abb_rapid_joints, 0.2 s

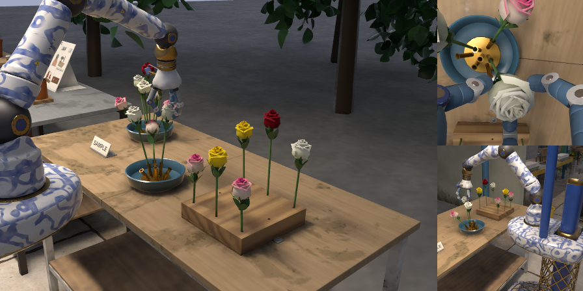R joints -20 33 -17 86 18 58 20, 589 105 188, 9 12 -99, 92 -39 4, 44, tips 0 -30 146, 26 14 146, -26 15 146. Torso joints 574. Base. Camera -237 -1074 611, 62 70 -35, 75 -66 2
MoveAbsJ [-20.5,32.5,-17.2,85.7,18.0,58.1,20.3], vmax, fine, tool0;
g_MoveTo 43.9;
Set_thumb [0.0,-30.0,146.0];
Set_index [26.1,14.5,146.1];
Set_middle [-26.0,14.9,145.9];
Set_torso [574.4];
Set_base [0.0,0.0,0.0];

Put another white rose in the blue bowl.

MoveAbsJ [-20.4,32.8,-17.1,86.4,18.2,57.1,20.1], vmax, fine, tool0;
g_MoveTo 28.3;
Set_thumb [0.0,-25.8,145.1];
Set_index [22.3,11.5,144.7];
Set_middle [-20.8,11.4,144.2];
Set_base [0.1,0.1,0.0];
